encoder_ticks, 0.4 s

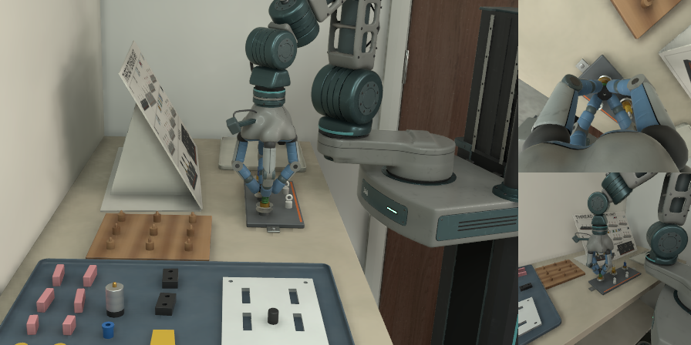R joints 24 -49 -10 139 0 51 131, 424 33 70, 0 0 -100, -27 -96 0, 17, tips 0 -18 156, 18 0 156, 0 19 157, -18 0 157. Torso joints 549. Base. Camera 873 1170 504, -34 -89 -32, -94 34 4
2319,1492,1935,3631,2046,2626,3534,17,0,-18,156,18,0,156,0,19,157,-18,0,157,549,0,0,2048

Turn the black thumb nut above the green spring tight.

2274,1555,1911,3652,2052,2631,3801,3,1,5,142,-14,0,135,2,-16,133,16,0,134,549,0,0,2048
